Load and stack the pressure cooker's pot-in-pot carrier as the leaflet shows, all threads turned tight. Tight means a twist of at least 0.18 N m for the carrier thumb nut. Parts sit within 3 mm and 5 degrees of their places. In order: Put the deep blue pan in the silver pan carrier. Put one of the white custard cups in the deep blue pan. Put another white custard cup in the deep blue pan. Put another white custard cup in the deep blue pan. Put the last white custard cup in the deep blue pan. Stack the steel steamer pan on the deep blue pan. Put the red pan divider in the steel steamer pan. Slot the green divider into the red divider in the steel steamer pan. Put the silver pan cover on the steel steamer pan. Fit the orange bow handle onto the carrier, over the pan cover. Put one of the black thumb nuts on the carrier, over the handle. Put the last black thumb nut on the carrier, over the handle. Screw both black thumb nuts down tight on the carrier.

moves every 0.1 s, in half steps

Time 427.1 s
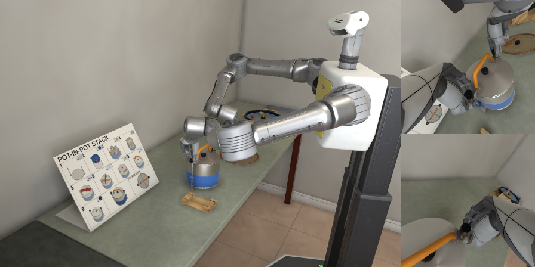C523 R525671611486599501502499600021t515531634i526570635m507567634r489544566e551582656 L500672574513599505537500407021t515468634i526433634m507430635r489457566e532600468

R500500500500466502500t500500499i500502500m500501501 L500498498500472500500e513538490
R500498502500422500500t500499500i500502500m500502500 L502498498500434500500t500501500i500498500m500498500
R503496504500396500500t500497500i500503500m500504500 L504500499500410500500t500502500i500497500m500498500
R503496504500390500500m500504500 L506498501500400502500
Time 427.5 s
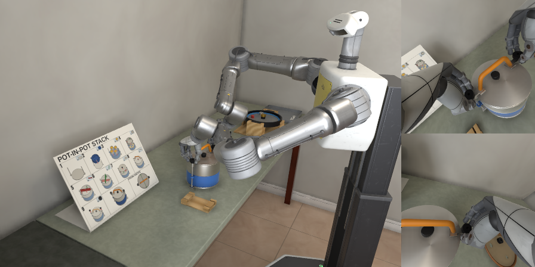C523 R524672611488599493446499584026t515529634i526572635m507570634r489544566e554576661 L500672574510599510577499436025t515470634i525430635m507428635r489457566e536613466

R503498504500392500500i500502500 L506498501500394502500t500501500
R501498504498396500500m500502501r500500503e553448566 L504498501500390502500t500501500i500498500r500500502
R501498504498400500500r500500504 L504498501498386502500t500501500i500498500m500499500r500500503
R500498502498402500500i500499500m500501501r500500505 L504498501498384502500i500499500r500500505e512556617
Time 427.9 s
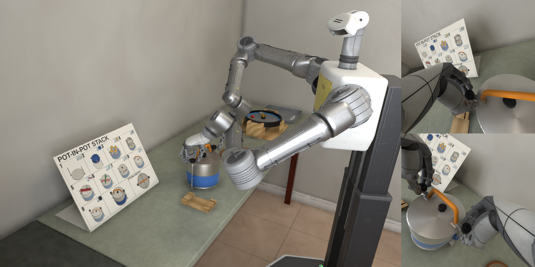C523 R525672612497599487403500523029t515528634i526574635m507573635r489544569e565565674 L500671574499599515599499512028t515471634i525428635m507427635r489457568e541630480

R500496502498432500500t501504500i500496500m500497500r500500503 L506500501498418502500t501497500i500504500m500503500
R500496502498472500500t501507500i500492500m500494500 L504498501496464503500t501493500i500507500m500507500
Rt502510500i500490500m500491500 Lt502490500i500510500m500510500
R501498494500502500500t500499500i499499499m500501500 L501498496500502500500t499500500i500499500m500500499
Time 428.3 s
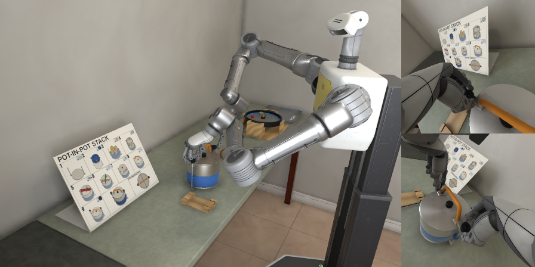C523 R524672612499599486400500501019t515532635i527568636m507567635r489544572e569561678 L500671575495599513593500538019t516467635i526433636m507430636r489457571e542634491

R503498496500530500500t500504498i499498498m500501499r500500499e484512488 L502500498500536500500t500496498i499500499m500501498r500500498
R504498497500568500500t501510496i498496498m500499498r500500497 L502500498500580500500t501489496i499502498m500504497r500500497
R503498496500592500500t501514496i499493498m499495498 L499498494500606500500t501488496i499505498m500506498r500500497e486446397
R503498494500600502500t501513496r500500497 L497498494502612500500t501488497i499506499m500508498r500500497
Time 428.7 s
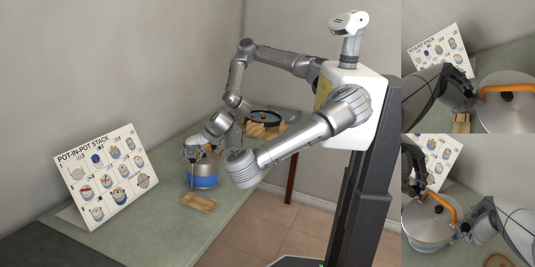C523 R525672612493599487413500550018t516533633i526569635m506566634r489544569e564567674 L500672575503599512598500480018t516466633i525433634m507430635r489457568e540628477

R501498494502606502500t501513496i499493498m500496499r500500497e442554431 L497496496502610500500t500488497r500500497
R499498496502610500500t501513496i499492498r500500497 L498496498502606500500t501488497i500504499r500500497
R499498494502610500500t500513496r500500497 L498498498502600498500t501487496m499506498r500499497
R499498494502612500500t500513496i499493498r500501497 L496498499502596498500t501487496r500499497
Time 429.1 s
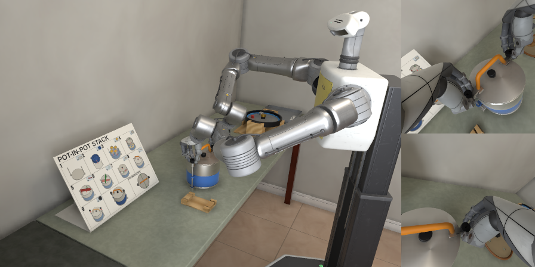C523 R525671612486599497475499597017t516534633i526569635m507565634r489544565e554578661 L500672574511599506556499417017t516466634i525434634m507431635r489456564e535611466

R499498496500584500500t500506499i499497499m500499500r500500499 L496496501504568499500t500494498i499501499m500503499r500500499e472414514
R500498498500538500500t500499500i499500500m499500500r500500502 L496494501504530499500t500501500i499500500m501500500r500501502
Rm500501500 L498496500i499500500m501499500
Ri500501500 Li500499500
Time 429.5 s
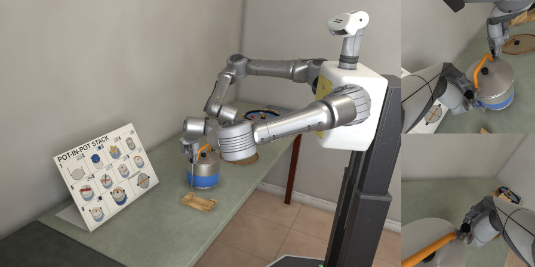C523 R525671611486599501502499600020t515531634i525569635m506566634r489544566e552584656 L500672574513599505537500407021t515469634i525433635m507430635r489457565e532600468

Rt500500499i500501500m500502500 Lt500499500i500499500m500498500
Rt500499500i501502500m500502500 Lt500501500i500498500m500498500
Rt500498500i500503500m500503500 Lt500502500i500497500m500497500
Lt500502499i500497500
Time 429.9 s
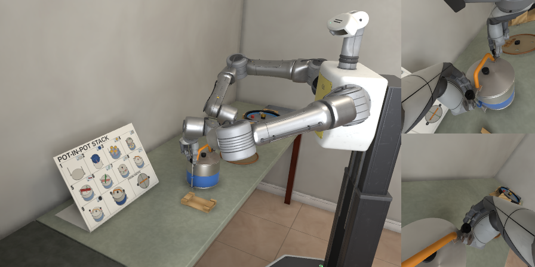C523 R524671611486599501502499600025t515530633i526572635m506569634r489544566e552584656 L499672574513599505537500407026t515471634i525430635m507427635r489457566e532600468

R502500502500472500500m500502500 L504498499500476500500m500499500e511536492
R501500504500428500500m500502500r500500501 L506500497500438500500t500501500r500500501
R501498504500398500500t500499501i500501500m500503501r500499503 L506500497500412502500i500499500
R503496504500390500500 L506496501501400504500i500498500r500500503
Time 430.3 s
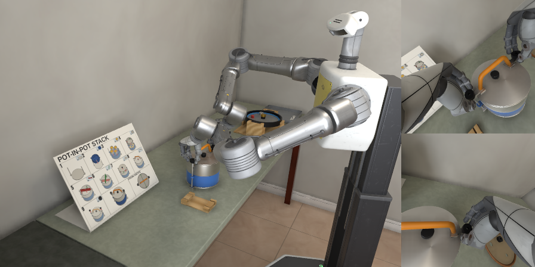C523 R524672611488599493449499586028t515529634i526573635m506572634r489543568e555577662 L499672574509599510575500434028t515472634i525428635m507427635r489457566e536612466

R503498506500392500500t500499500m500502501r500500503e545444563 L504498501500394502500r500500504
R501498504500396500500t500499500 L504500501500392502500t500501500m500499500
R498498502498398500500r500500502 L504500501498388502500r500500502
R500498502498400500500m500501500e551452550 L504500501498384500500i501499501r500500501e512560619
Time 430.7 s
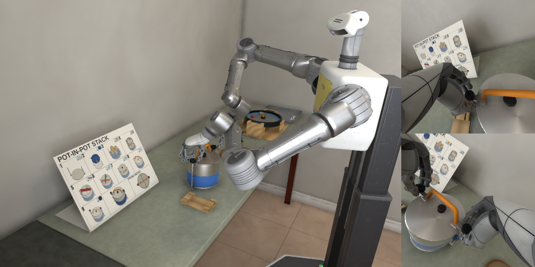C523 R524672612496599487403500525030t515528634i526574635m506573635r489543571e565566674 L500672574499599514600499509030t515473634i525427635m507426635r489457570e541630479

R503498504498424500500t500503500i500497500m500497500 L506500501498408500500t500497501i501501501m500503501r500500501
R502496502498464500500t501506500i500493500m500494500 L506498501496454503500t501494500i500505500m500507500
R500496498t501509500i500490500m500490500 Lt501491500i500509499m500510500
Rt500503500i500498500m500499500 L501498496498500500500t502491500i500506500m499500500
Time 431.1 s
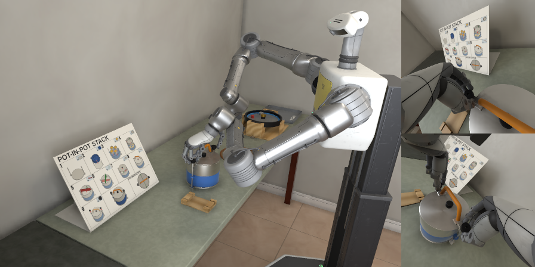C523 R524672612500599486400500500019t515532635i526568636m507566635r489543571e570561678 L500672575494599512592500539020t516468634i526432635m508430636r489457571e543635492

R501498496500522500500t500504498i499499499m500501499r500500499 L501498496500528500500t500502500i500504500
R504500497500560500500t501511496i499497498m500499498r500500497 L500498498500572500500t500497499i499500500m499504499e486464423
R503500496500588500500t501515495i499494498m500495498 L497498494500602500500t501492497i499503498m500509497r500500498
R501498494502600500500t501513496r500500497e444548443 L497498494502612500500t501485496i499506498m500511497r500500497e486438399
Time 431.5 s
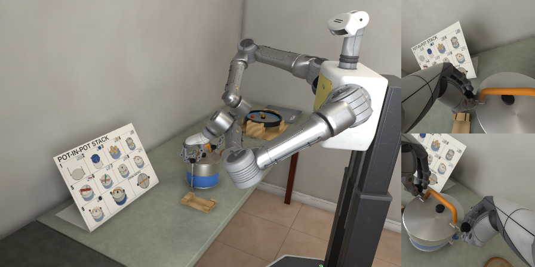C523 R525672612494599487411501546018t516533633i526569635m507565633r489543569e565567675 L500672575502599512599500485018t516467634i525434635m507431636r489457570e540629479

R501498494502604500500t501514496i499493498r500500497 L499498494502610500500t501484495r500500497
R499498494502608502500t501514496r500500497 L497498496502606500500t501484495r500500497
R499500496502612500500t501514496r500500497 L498498498502602498500t501484495r500500497e473406465
R499500496502612500500t501514496r500501497 L496498499502598498500t501485496r500500497
